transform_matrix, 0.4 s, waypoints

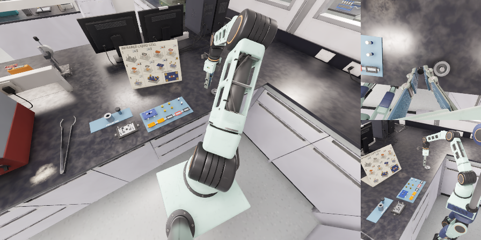R 546 -318 963, -1 1 -100, 50 -87 -1, 18. Base. Camera -14 109 1530, 52 -20 -83, -37 -93 0
matrix: 0.867 0.499 -0.010 0.546 0.499 -0.867 0.008 -0.318 -0.004 -0.012 -1.000 0.963; gripper: 0.018
base: 0.000 0.000 0.000

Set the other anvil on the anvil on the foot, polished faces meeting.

matrix: 0.868 0.497 -0.007 0.544 0.497 -0.868 0.000 -0.399 -0.006 -0.004 -1.000 0.937; gripper: 0.008
